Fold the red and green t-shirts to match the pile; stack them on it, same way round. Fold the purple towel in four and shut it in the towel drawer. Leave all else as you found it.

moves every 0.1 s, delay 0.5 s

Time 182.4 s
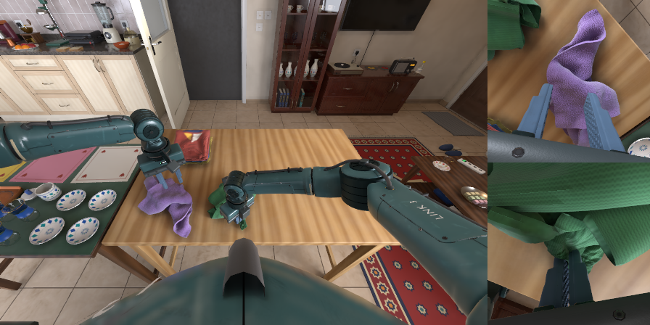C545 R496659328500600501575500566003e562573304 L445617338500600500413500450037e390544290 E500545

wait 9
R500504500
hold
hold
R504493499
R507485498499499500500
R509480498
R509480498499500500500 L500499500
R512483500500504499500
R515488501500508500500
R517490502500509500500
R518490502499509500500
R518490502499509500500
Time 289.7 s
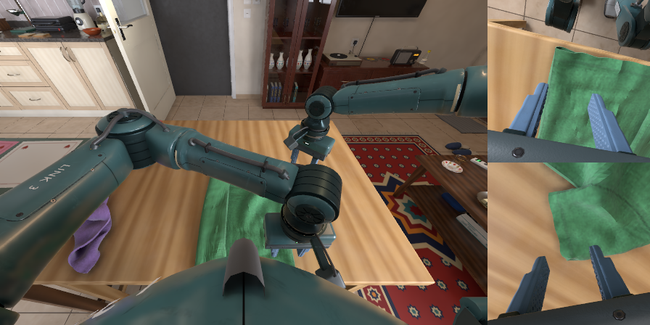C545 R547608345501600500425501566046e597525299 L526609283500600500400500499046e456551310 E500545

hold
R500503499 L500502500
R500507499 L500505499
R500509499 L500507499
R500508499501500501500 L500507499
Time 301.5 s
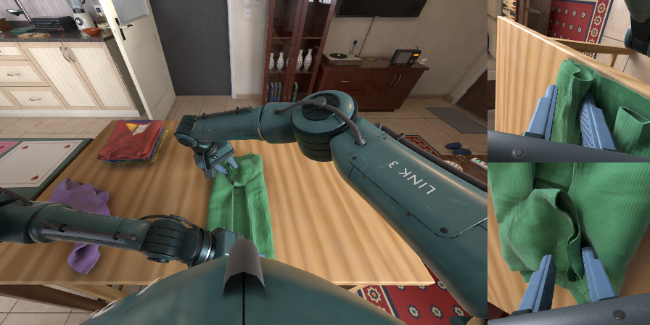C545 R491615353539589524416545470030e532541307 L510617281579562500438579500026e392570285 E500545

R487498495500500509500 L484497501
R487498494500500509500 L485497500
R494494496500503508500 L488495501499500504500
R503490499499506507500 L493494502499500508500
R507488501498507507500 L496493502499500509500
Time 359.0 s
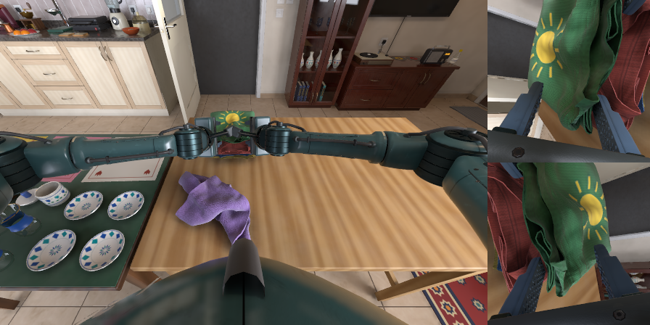C545 R506596379470549582497413550056e590555303 L480596377519549585503586450056e402554298 E500545

R506497492 L495498491
R506498492 L495497491
R506497492 L494497491
R506497492 L494497491
R506495493 L495495493
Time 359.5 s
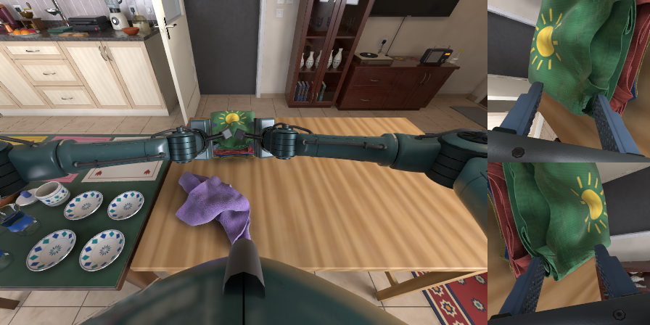C545 R509595374470549582497413550056e595554301 L476595372519549585503586450056e398554295 E500545

R505492494 L495492494
R505490494 L495490494
R505490494 L495490493
R505490495 L496490494
R504491495 L496491495
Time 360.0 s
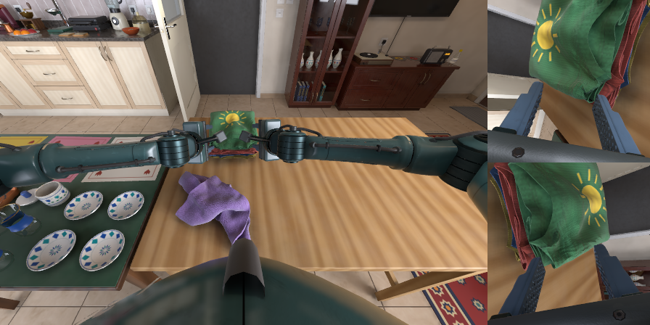C545 R513593370470549582497413550056e599554299 L473593368519549585503586450056e394553293 E500545

R503495497 L497494497501500500500
hold
hold
hold
R501499496497501500500 L503499504498496496529
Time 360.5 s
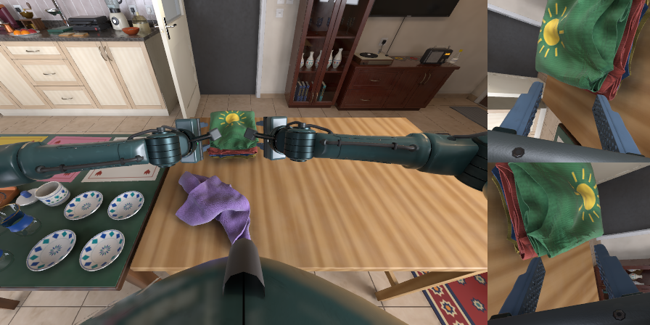C545 R515588367470549582497413550056e602551297 L471588365519549585503586450056e391551290 E500545

R503498493495502499500 L505497509496491492500e510499510
R504498492494502499500e502488500 L506496511495489490500e514497513
R504499491493501499500 L506495511495489491500e514499512
R503498491493501499500 L506495511495489491500
R504499491493502499500 L505496511495489490500
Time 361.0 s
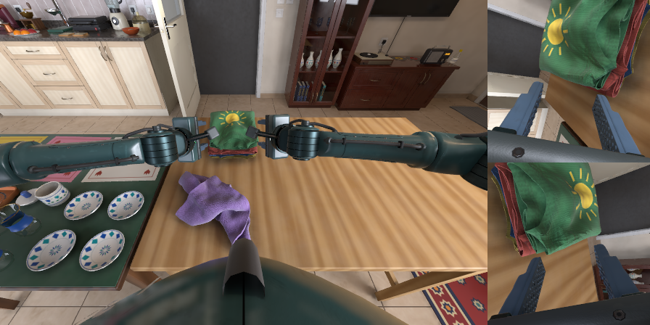C545 R516587366471550582497414551056e602550297 L471587365518548586506586450060e391551290 E500545

R504498491493502499500 L505496511495489490500
R504498490493502499500 L506496511495490491500
R503498491493501500500 L507496511496490491500
R503499491493501500500 L506496511496489491500
R504498491493501499500 L506496510495489491500
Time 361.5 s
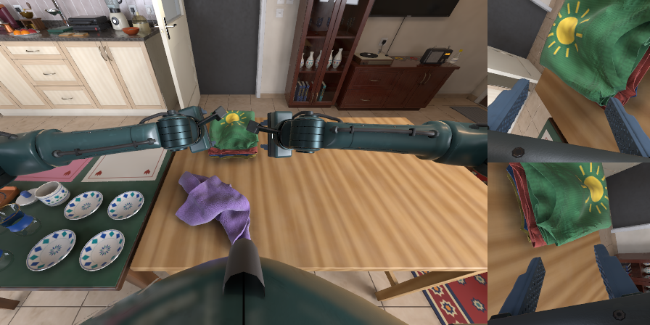C545 R518586361474560576497421561056e603545297 L474585370510554584531578446085e399551297 E500545

R504498491494502499500 L506495510495490491500
R504498491494502499500 L506496511496489491500
R503499490493501499500 L506497511496489491500
R502500490492501499500 L507499511496489490500
R500501489491501499500 L507502512496489489500
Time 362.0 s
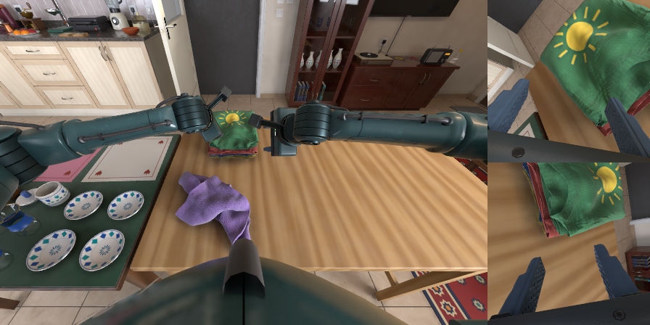C545 R519585357476568569499429570056e604542297 L477583376504559581552568448085e405551301 E500545

R500502489490501499500 L508504513497489489500
R500503489490500499500 L508504513497490489500
R500503489490500499500 L508504513497489488500e517501506
R500502488490500499500 L508504513497489488500
R500501488490501499500 L509503513497489489500
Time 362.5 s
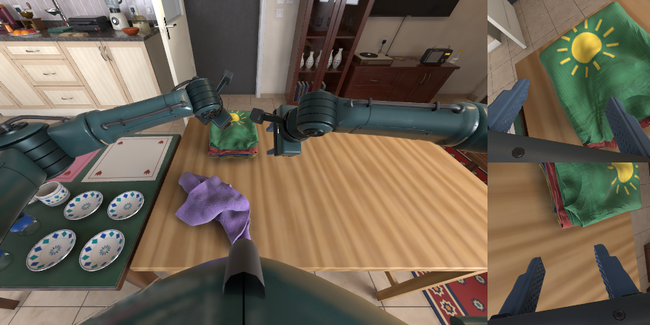C545 R521585352479577560499438579056e604540296 L480581382499565576572553455085e414552305 E500545

R501502488490501499500 L509504512497489489500
R501502489490500499500 L508504513497489489500
R500502489490500499500 L508504513497490489500
R500502488490500499500 L508504513497489488500
R500502488490500499500 L508505512497489489500
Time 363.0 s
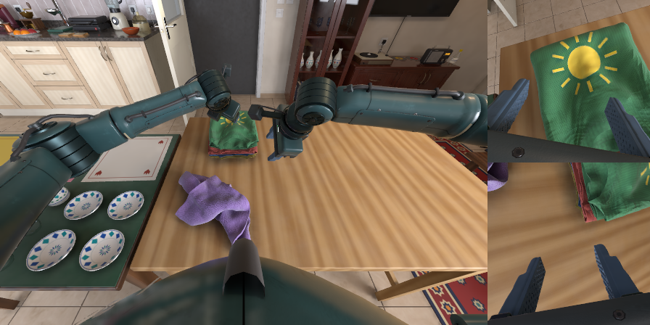C545 R521586345481588544499455589056e603537297 L485584389498571571590531471085e425554308 E500545

R499504488491500500500 L506509511498490490500
R498505488492501500500 L504514510499491492500
R497506488492501500500 L502518509499491492500
R497505490492500500500e497499502 L502516508499492493500
R498504494 L501510505500495496500
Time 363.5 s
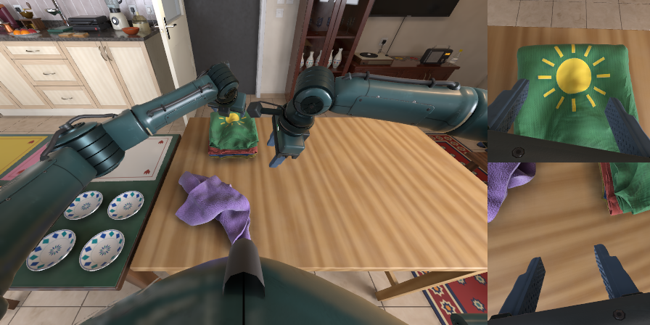C545 R521587339482595527499473596056e601537298 L489586396499575566599510489085e435555310 E500545

R499501498498500500500
R500500499
L500500500500500500500
hold
L500502500
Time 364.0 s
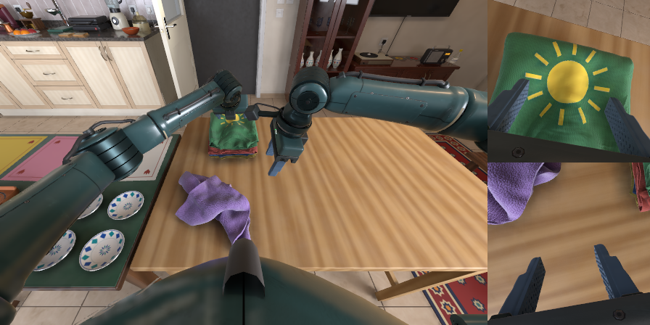C545 R520589333482597514499485599056e600537299 L491593400499576564600498504085e441558310 E500545

L500504500
L500506500
L500506500
L500506500
L500506500
L500506500
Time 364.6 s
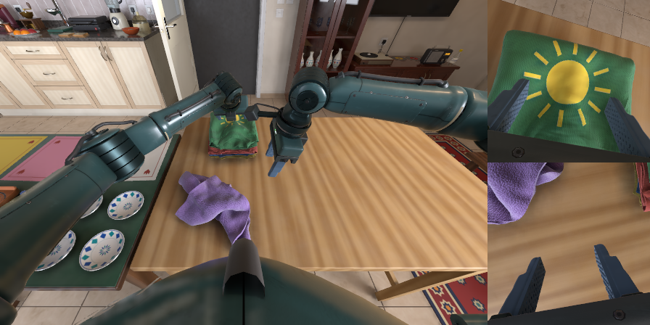C545 R520589333482597514499486599056e600537299 L491594400499576565600497504085e441559310 E500545

L500506500
L500506500
L501506500
L501506500
L500506500
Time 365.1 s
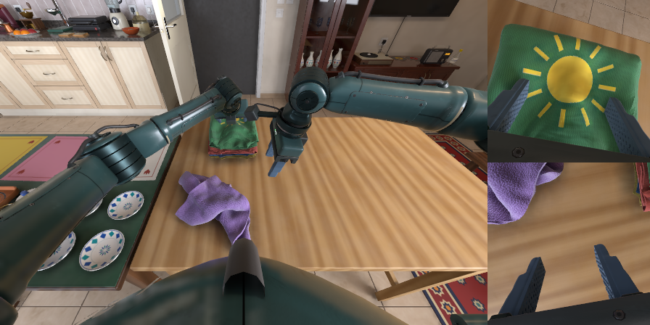C545 R520589333482597514500486599056e600537299 L491597400499576565600498504085e441560309 E500545

L500505500
L500505500
L500506500
L500507500
L500506500
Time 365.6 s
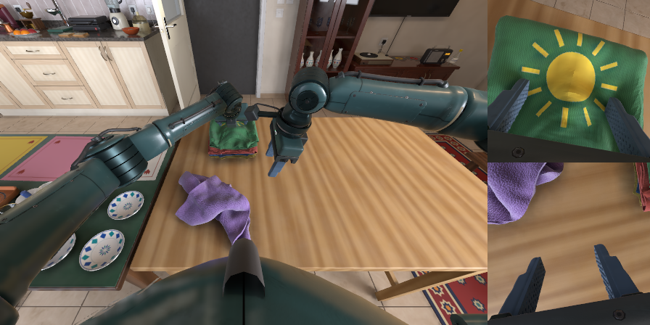C545 R520589333482597514500486599056e600537299 L491601400499576565600498504085e441562309 E500545

L500506500
L499507500499500500500
L500507500
L500507500
L500507500
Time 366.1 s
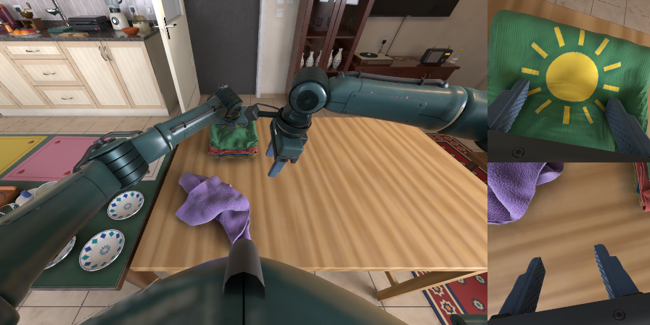C545 R520589333482597514500486599056e600537299 L491603400499576565600498504085e442563309 E500545

L500500500
hold
hold
hold
hold
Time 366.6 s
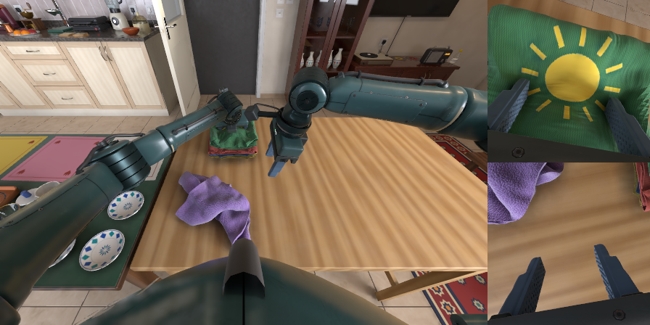C545 R520589333482597514499486599056e600537299 L491606401499576564600498504085e442564308 E500545

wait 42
L500502502
L500502504
L501502505
L501502505
L501503505
L501503505
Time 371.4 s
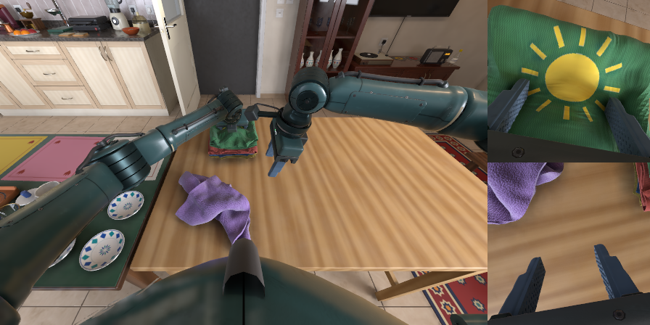C545 R520589333482597514499486599056e600537299 L491605400499577564600498504085e443564308 E500545

L501502504
hold
hold
hold
hold
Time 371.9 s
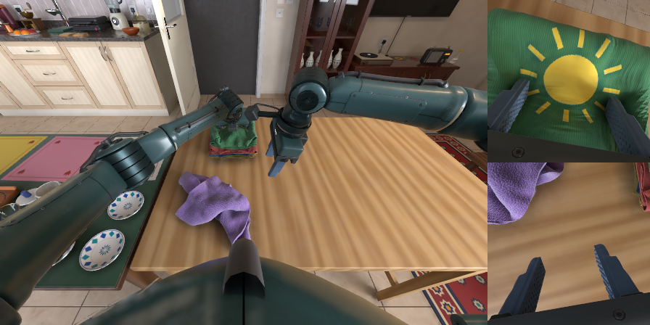C545 R520589333482597514500486599056e600537299 L491605402499577564600498504085e445563309 E500545

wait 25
L499502498
L499502495
L498503493500501499500
L498502492
L498499494
L499497497
L500495499
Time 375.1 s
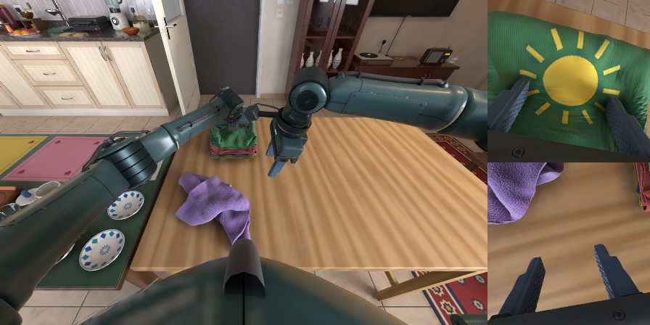C545 R520589333482597514499486599056e600537299 L491605402499577564600498504085e444563309 E500545

L500493499
L500492498
L500493498
hold
hold
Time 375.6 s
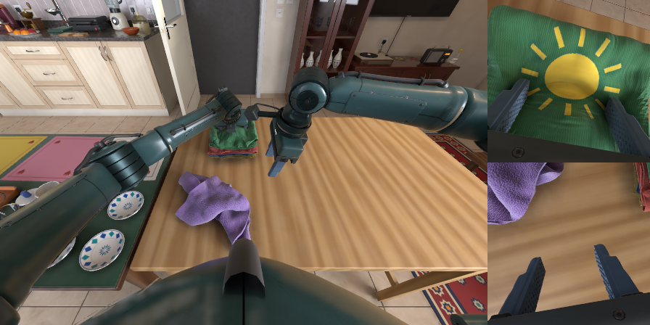C545 R520589333482597514500486599056e600537299 L491604400500577564600497503085e441564308 E500545

hold
L500499500
L500499500500500500475
L500494497
L500486492
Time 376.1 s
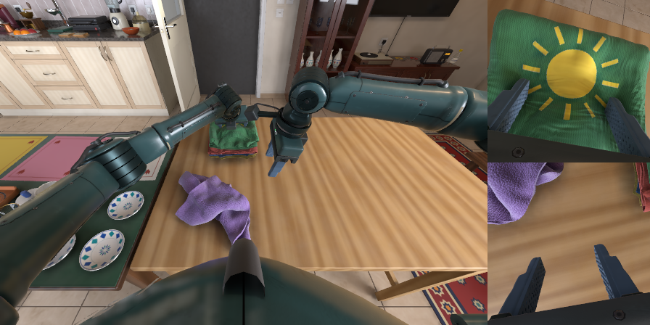C545 R520589333482597514500486599056e600537299 L491601399500577564600497503085e440563308 E500545

L500479489499499501500
L501478488
L501483485499500500500
L501491480498500500500
L501497476e487501498
L502499475498500500500
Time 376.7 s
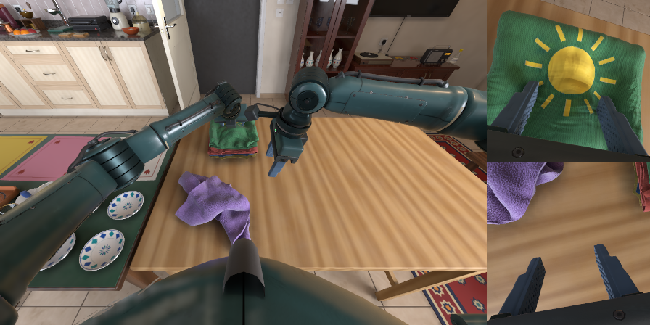C545 R520589333482597514499486599056e600537299 L491597397500577564600497503060e438562309 E500545

L501499475498500500500
L501499475498500500500
L502499475498500500500
L502499475498500500500
L501503477498500500500
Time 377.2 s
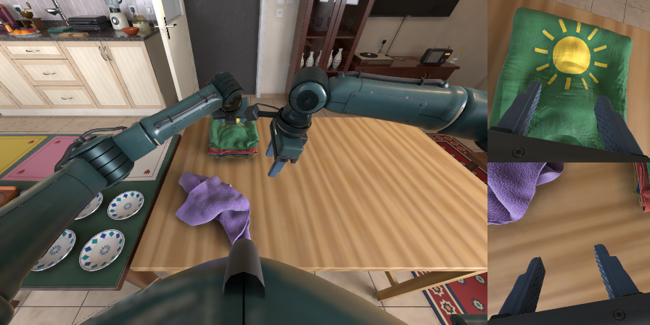C545 R520589333482597514499486599056e600537299 L492591387499578562600498504060e432562308 E500545

L501510480498500500500
L501516482498500500500
L501516483498500500500e495508496
L501516483498500500500e495505497
L501516483498500500500e496507496
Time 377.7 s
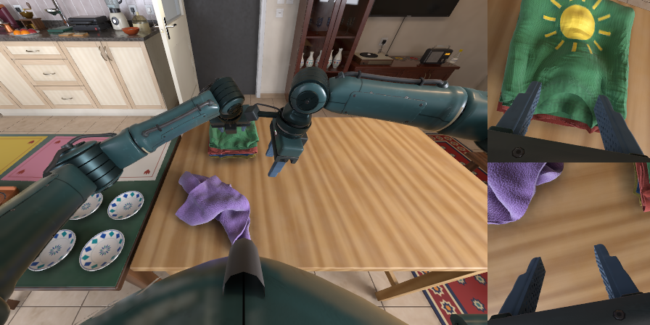C545 R520589333482597514499486599056e600537299 L492591374499580560600498504060e428565306 E500545

L501519487
L501523494498500500500
L500526499
L500527501499500500500
L500524502
